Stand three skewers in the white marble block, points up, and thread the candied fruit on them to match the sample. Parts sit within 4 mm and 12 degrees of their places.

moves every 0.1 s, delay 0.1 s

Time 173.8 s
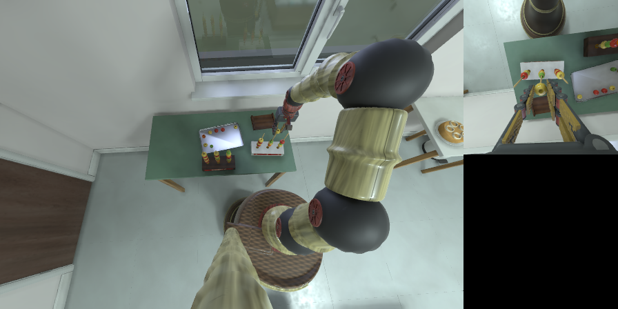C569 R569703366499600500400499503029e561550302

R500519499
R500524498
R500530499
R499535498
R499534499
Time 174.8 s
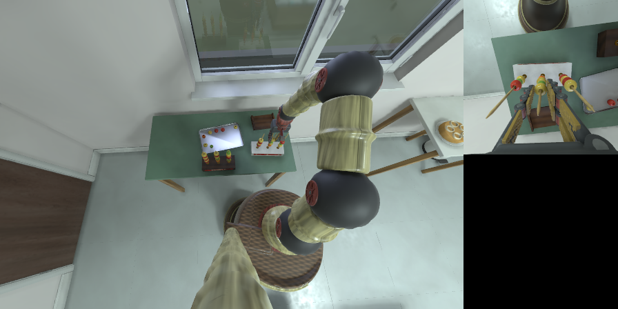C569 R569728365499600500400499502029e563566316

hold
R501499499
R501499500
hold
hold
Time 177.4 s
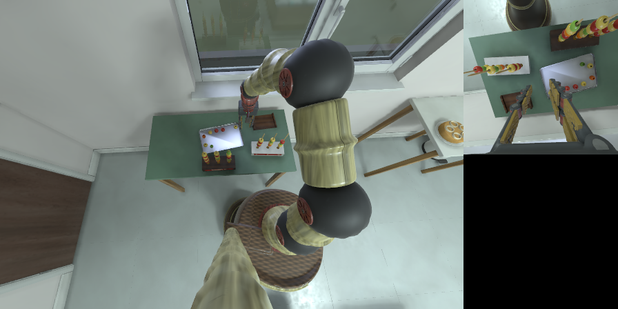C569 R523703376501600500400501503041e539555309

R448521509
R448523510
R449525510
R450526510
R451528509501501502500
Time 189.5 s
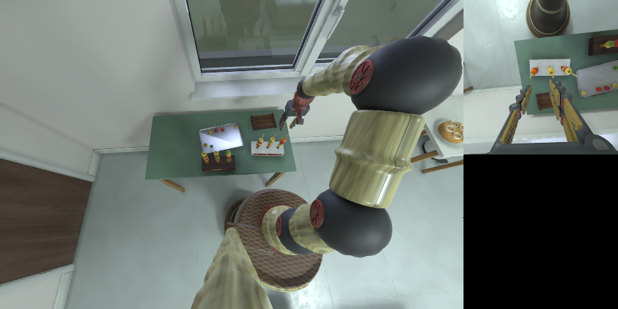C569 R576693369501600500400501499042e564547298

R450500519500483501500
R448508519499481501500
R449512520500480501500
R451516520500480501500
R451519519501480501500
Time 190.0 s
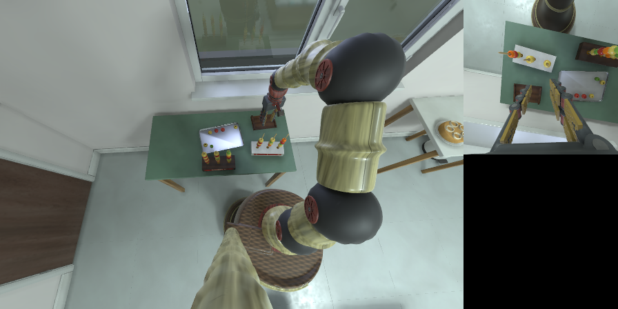C569 R552695379501600499405501468042e554550305

R452523518501480501500
R453526517501480501500
R455528518501480501500
R456529517501480501500
R457531517501480501500
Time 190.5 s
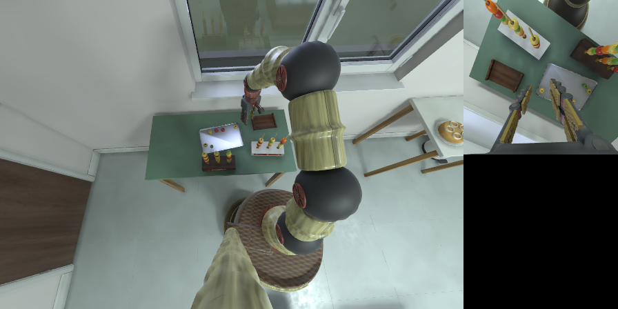C569 R528708389501600499422500438042e542561317

R458533516501480501500
R459535515501480501500
R461537515501480501500
R463537514501481501500
R466537513501483501500
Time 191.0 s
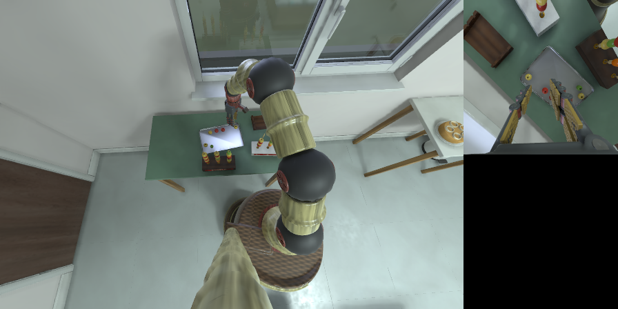C569 R507727398501600499448500415042e529578328

R469537511501486501500
R474536510501490501500
R479532508501493501500
R485528506
R492522503501498501500
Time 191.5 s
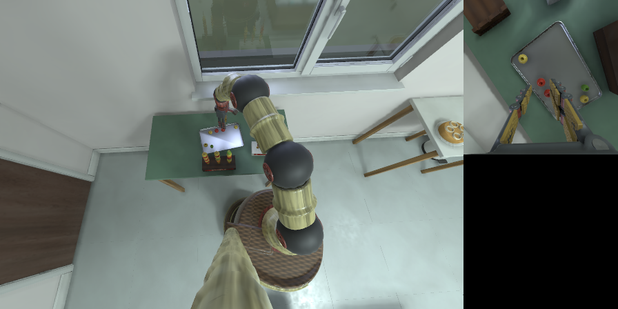C569 R493745403501600499466499406042e520597336

R497516501
R500508500
R501504499
hold
hold
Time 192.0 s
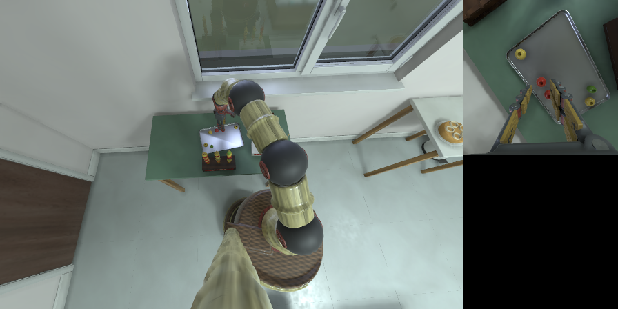C569 R491752404500600500467500406042e518604338

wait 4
R500500498
R500504498
R500511498
R500518498
R500522498
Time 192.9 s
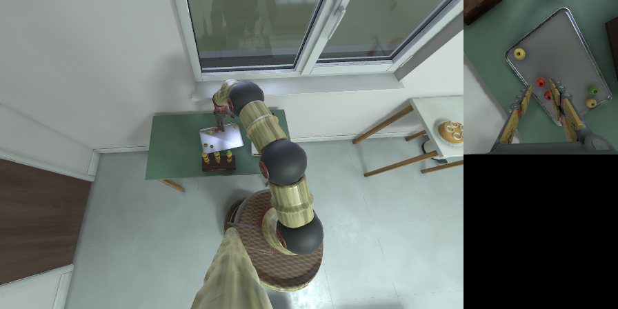C569 R491754404500600500467500406042e517606338

R501522499
R501517499
R501511499501500500482
R500505499
R501502498
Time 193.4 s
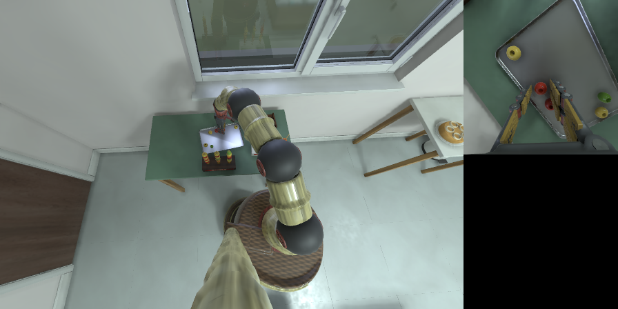C569 R491764404500600500467500406042e517615340

hold
hold
hold
hold
hold
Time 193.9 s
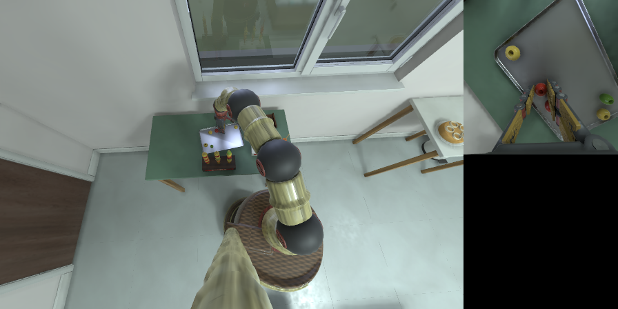C569 R491765404500600500467500406028e516615340

hold
R501495498500500500496
R501491498
R501482499
R502475498
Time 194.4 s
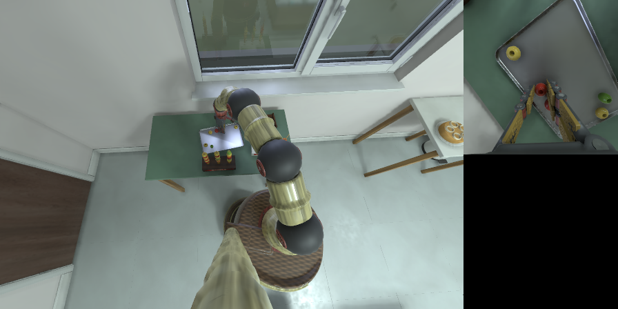C569 R491764404500600500467500406028e517614340

R508467495500502501500
R515465490499504500500
R522461486499507500500
R526458483499511500500
R531457480500515500500
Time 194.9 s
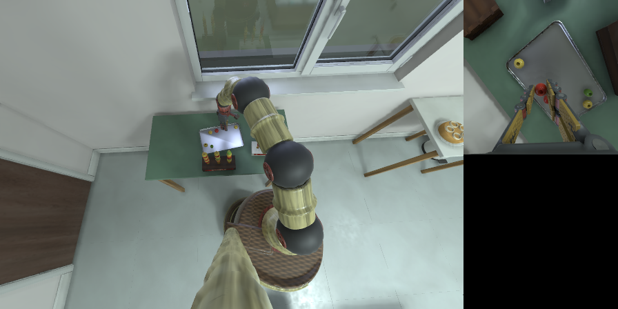C569 R497747400500600500460500408028e520599336

R533458479500517500500
R535459478499517500500
R536460477498517500500
R536461477499518499500
R537461477499518499500
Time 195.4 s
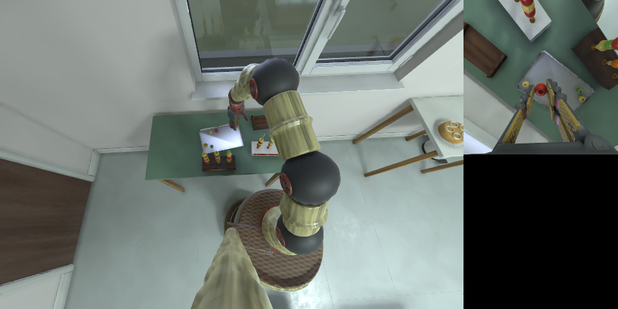C569 R514727390499600501435500424028e531577327

R537462476499518499500
R538463476499518500500
R538466476499517500500
R537468477499516500500
R535471479499513499500
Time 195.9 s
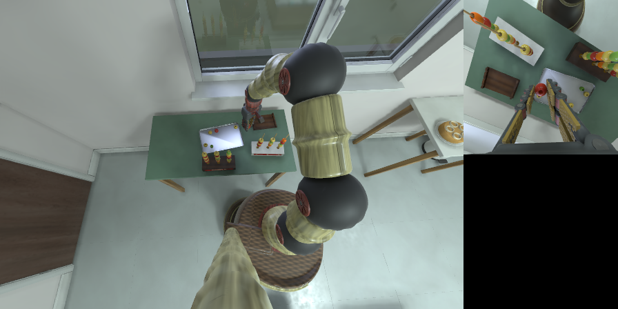C569 R532709378499600501415500447027e542559313

R532475480499511499500
R529480482499508499500
R525484484499505500500
R520489488
R515493491500501499500
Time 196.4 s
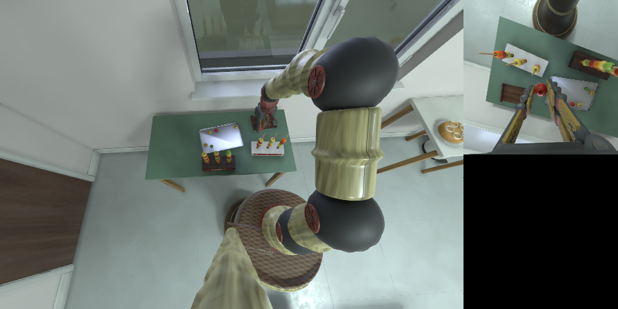C569 R546699369499600500408499460028e550550302

R509497494
R505498496
hold
hold
hold
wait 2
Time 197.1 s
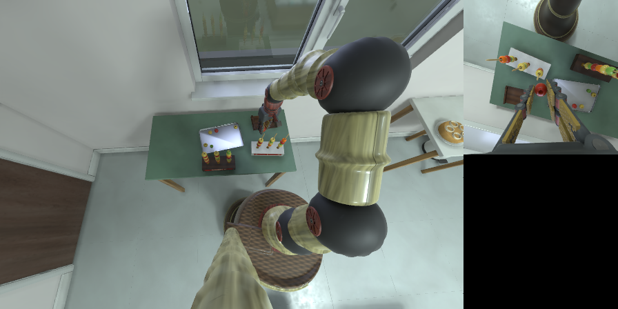C569 R549698367500600500408500460028e552548300

hold
R504499497
R506501496
R509507494
R510512494
R507516495
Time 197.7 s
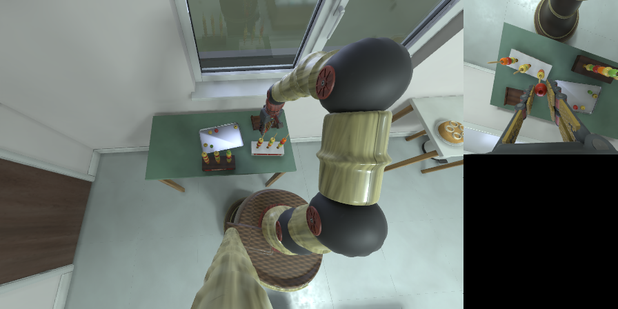C569 R551701366500600500408500460028e553549300

R503518498
R500523499
R500529500
R500533500
R500533501
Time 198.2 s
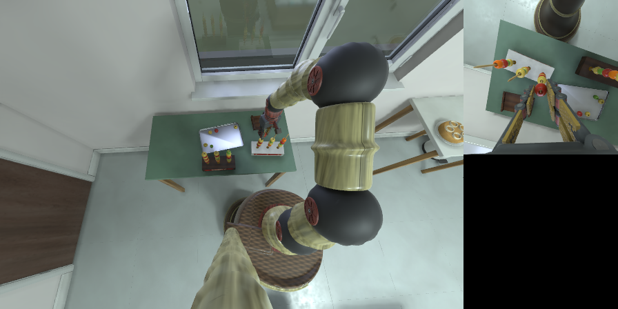C569 R552713366500600500408500460028e553555307

R500526499
R501518499501500501515
R501508499
R501504498500500500500
hold
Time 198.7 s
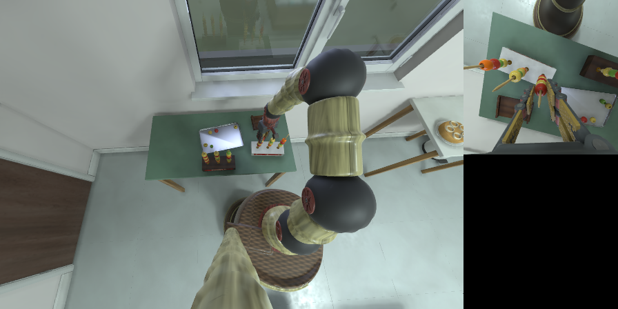C569 R552724366500600500408500460029e553563314

hold
hold
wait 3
R501495498
R501490498
R501481499
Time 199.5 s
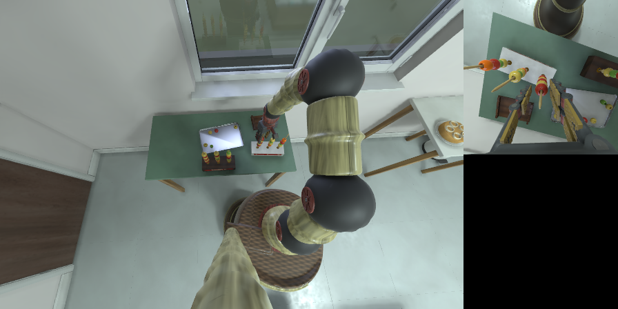C569 R552724366500600500408500460043e553563315

R500471499
R500461500
R500456499
R499458500
R495463502500501500500
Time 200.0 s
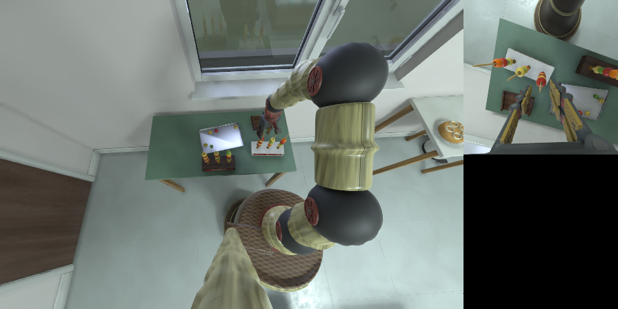C569 R552709366500600501408500460043e553554306

R487467506499503500500
R477468511499506500500
R468473516500509501500
R461480518500513501500
R456489520500516501500
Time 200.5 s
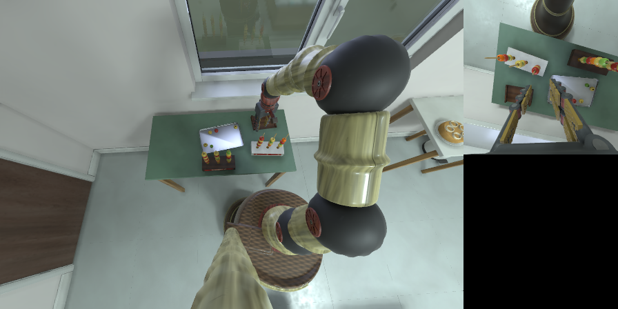C569 R543693371500600500405500467043e549547299

R454496521500519501500
R454505521500520501500
R455513521500520501500
R457520520500519501500
R459524519501519501500
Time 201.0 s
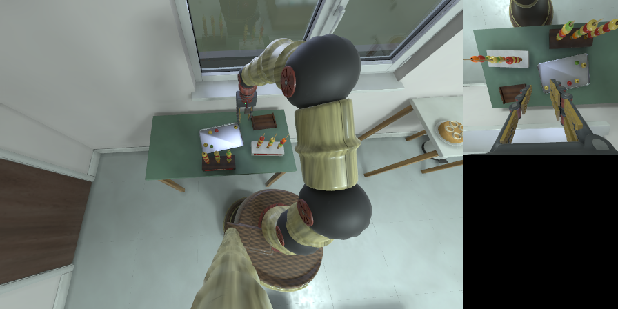C569 R520693382501600500400501499043e539552307

R461529517501520501500
R463532516501520501500
R466535515501520501500
R468538515501520502500
R470540514501520502500
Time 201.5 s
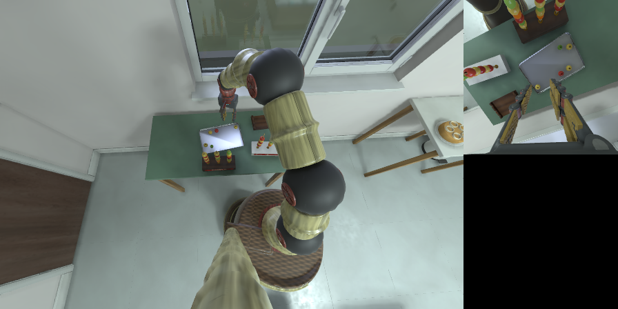C569 R501709392501600499406501534043e527567320

R472541513501519501500
R474542512501518501500
R477542511502517501500
R480541509502515501500
R483539508501512501500
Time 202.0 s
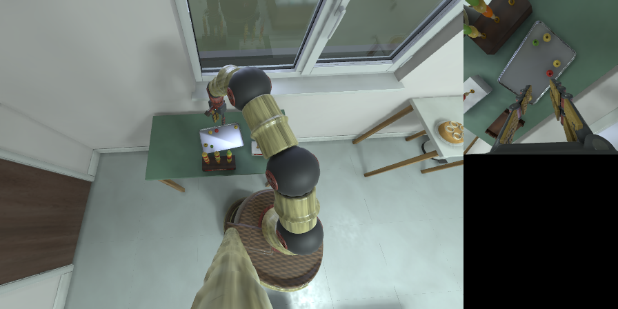C569 R486730399501600499422501563043e517587330

R487535506501507501500
R491531504501504501500
R495523502
R498516500
R500508500
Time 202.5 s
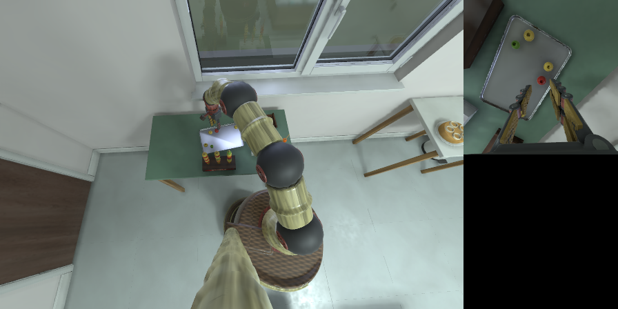C569 R480748402501600499431501572043e512603335

R501504499
hold
hold
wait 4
R501500499
R502503499
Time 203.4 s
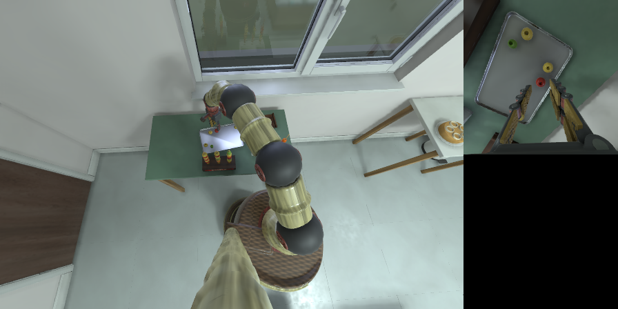C569 R479751402500600500431500572043e511605336

R502511499
R502518500
R502523499
R501522500
R501517498
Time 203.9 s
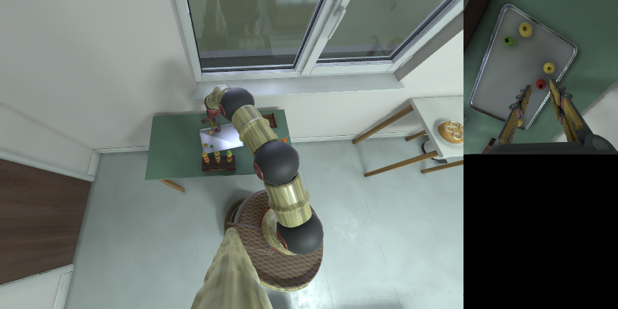C569 R480758403500600500431500572043e511611337

R501511499501500501482
R501505499
hold
R501500498
hold
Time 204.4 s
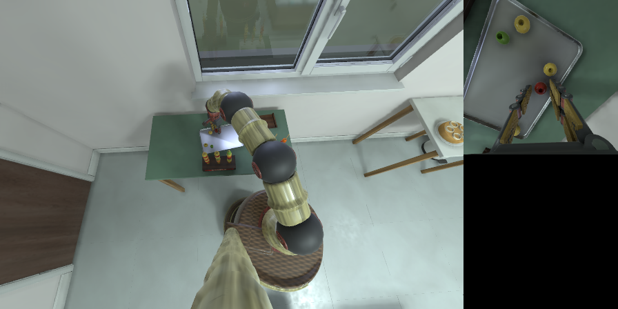C569 R480764403499600500431499572043e511616338

hold
hold
hold
hold
R501494499500500500496
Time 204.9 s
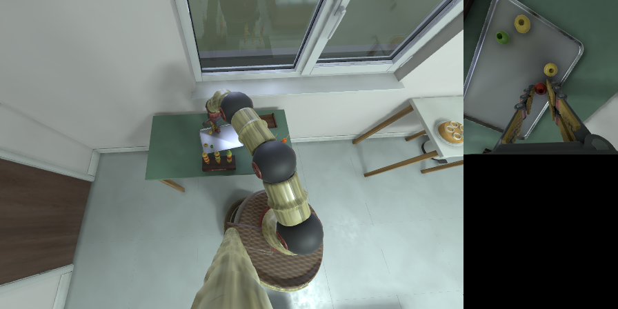C569 R480765402499600500431499572028e511616338

R501490499
R501480499
R503471497
R510459496
R519455492500499499500
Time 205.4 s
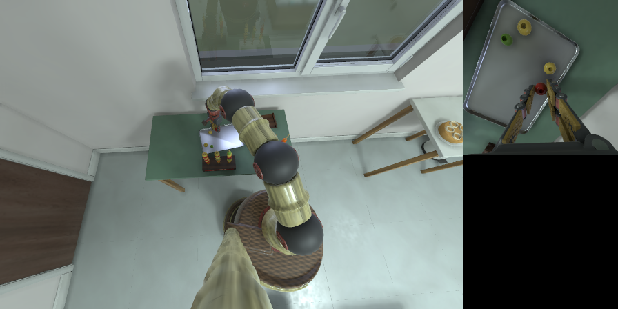C569 R480758402499600501431499572028e512611337

R529453489500497499500
R536456486499495499500
R541459485499495500500
R542461484499494499500
R545464483499494499500
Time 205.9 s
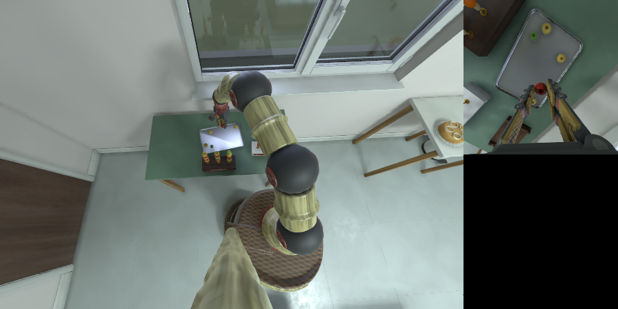C569 R494737397499600501427499568028e521588331

R546465483499494499500
R547468482499494499500
R548468482499494499500
R549470481499494499500
R549471481499494499500
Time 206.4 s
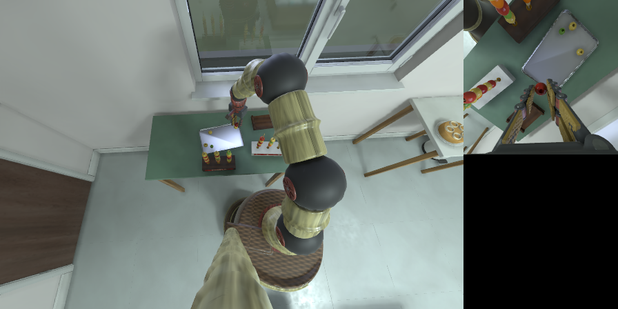C569 R517720389499600501420499560028e534570322

R550472481499494499500
R550473482499494499500
R551474481499494499500
R551475481500494499500
R550477481500495499500
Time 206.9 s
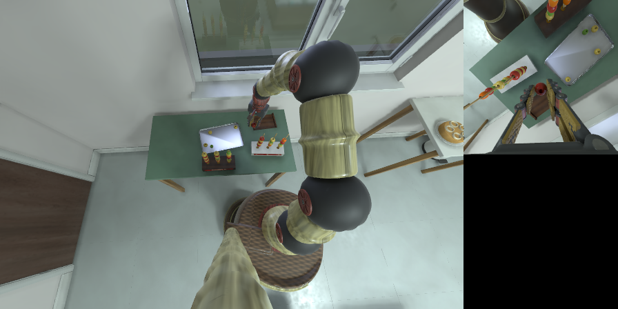C569 R541707379499600501414499551028e548557312

R548480482499496499500
R542484484499497499500
R534488487
R525492490
R518495493
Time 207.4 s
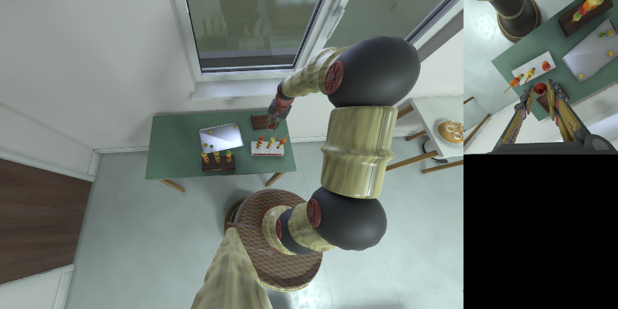C569 R562698371499600501411499546028e558549302

R512497495
R507497497
hold
hold
hold
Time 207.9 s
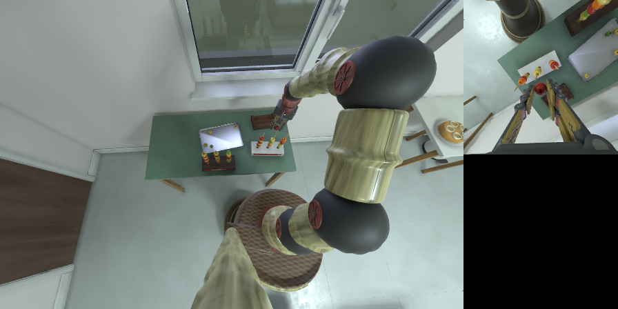C569 R567697369500600500411500545028e560548301

hold
R501499499500499500500
hold
R501498499500500500500
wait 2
R502499496
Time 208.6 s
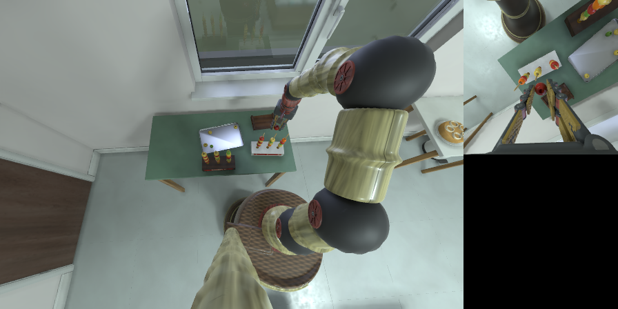C569 R567697369500600500411500545028e560549301

R504501493
R506506490
R507511489
R506515491
R503517495
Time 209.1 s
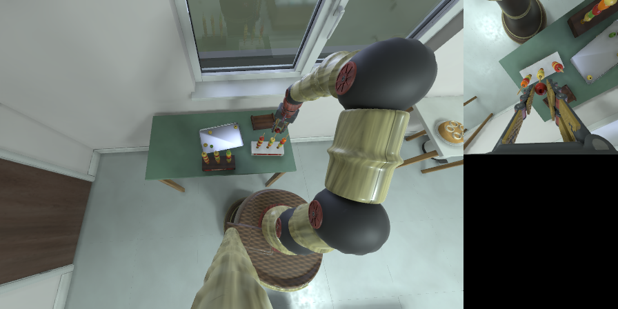C569 R569701366500600500411500545028e561549301

R501522499
R500528499
R499532498
R500531499
R500524499
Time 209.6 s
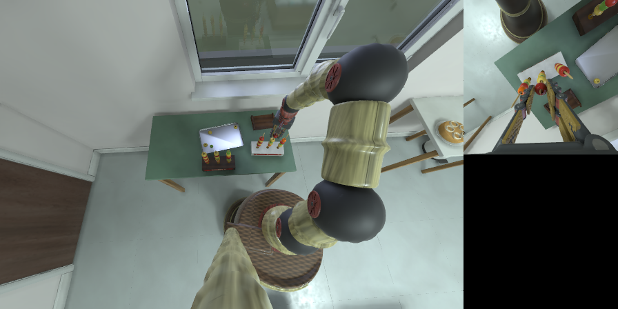C569 R569715366500600500411500545028e562556308

R501517498501500500514
R501508499
R501504498
hold
hold
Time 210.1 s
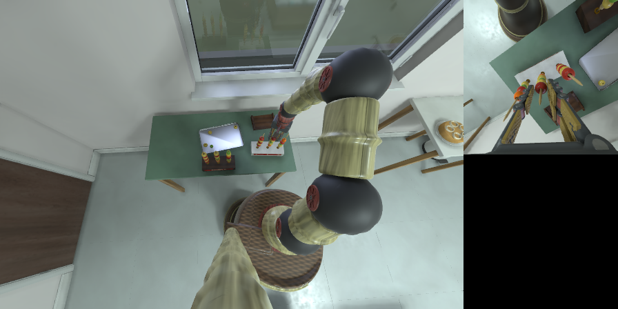C569 R569722365500600500411500545035e563562313

hold
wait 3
R500495499
R500490499
R501480499
R501471499
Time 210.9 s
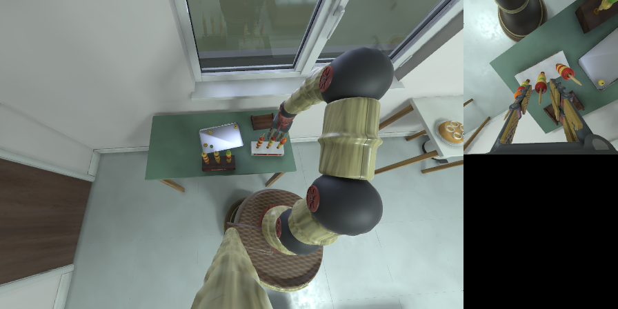C569 R569721365500600500411500545042e562561312

R501463499
R500461499
R497465500
R492472502
R480480505499499500500
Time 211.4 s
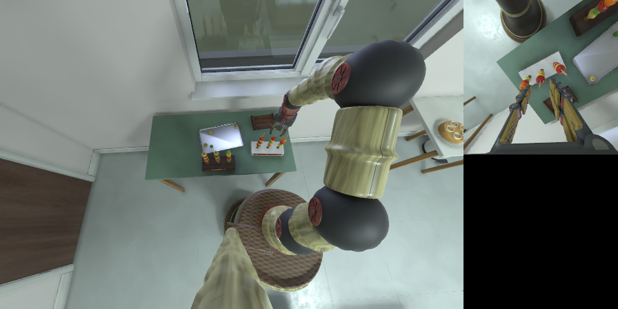C569 R569704366500600501411500545042e561551303

R468485511499498500500
R455491514500497500500
R448498516500496501500
R445503516500494501500
R446508516500493501500
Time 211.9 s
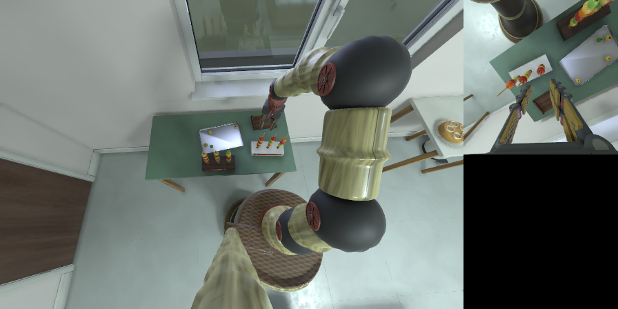C569 R551698372501600500409501542042e552550303

R447511516500493501500
R448515516500493501500
R448518515501493501500
R449520515501493501500
R450522515501493502500
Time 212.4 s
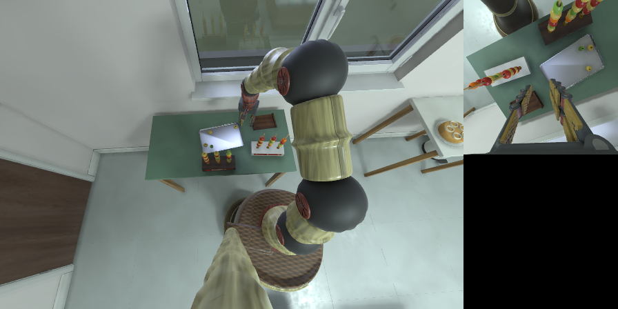C569 R524705381501600499405501530042e539558312

R451524515501493502500
R452527515501493501500
R452528515501493501500
R454531514501493501500
R455532514501493501500
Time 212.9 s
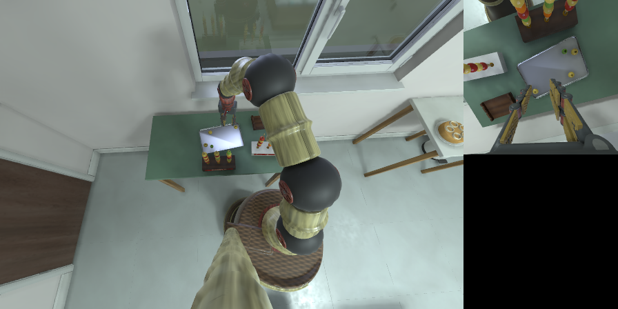C569 R499718389501600499402501519042e525572322

R457534513501493501500
R458535513501493502500
R462537511501494502500
R466537511501496501500
R474535507501497501500
